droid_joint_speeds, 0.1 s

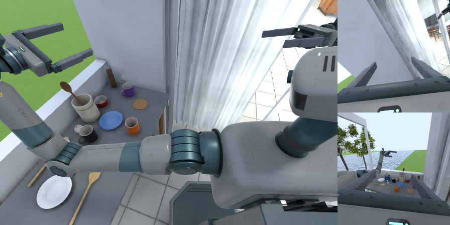R joints 63 34 -10 118 -58 72 2, 454 -97 1438, -9 99 -7, 98 7 -19, 128. L joints 3 70 72 97 -64 88 -41, 396 625 1447, 85 -52 -8, -51 -77 -39, 128. Torso joints 765. Base. Camera -121 289 1693, 63 1 -77, 2 -100 1

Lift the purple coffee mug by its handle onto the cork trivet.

[-0.01, 0.00, 0.01, -0.01, 0.01, 0.01, -0.01, 0.00, 0.00, 0.00, -0.01, 0.01, 0.00, -0.01, 0.01, 0.00, 0.000, 0.013, 0.171, -0.17]
